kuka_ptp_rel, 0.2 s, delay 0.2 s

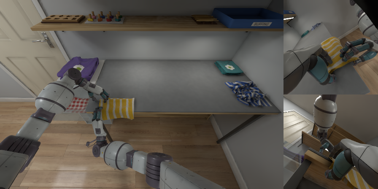R joints 42 -12 -84 45 -101 -89 125, 611 304 786, 100 4 -7, 7 0 100, 54, tips 21 21 153, 30 95 154, 6 95 154. L joints 49 37 -24 76 81 -89 -78, 693 315 823, -1 -3 -100, -1 100 -3, 46, tips 21 -25 153, 30 -91 155, 6 -91 154. Torso joints 521. Base. Head 0 49. Camera 163 0 1492, 66 0 -75, 0 -100 0

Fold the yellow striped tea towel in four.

R: PTP_REL {A1 -0.35, A2 0.42, A3 -0.14, A4 1.12, A5 -0.15, A6 -0.11, A7 -0.69}
R: GRIP(53.6)
L: GRIP(46.4)
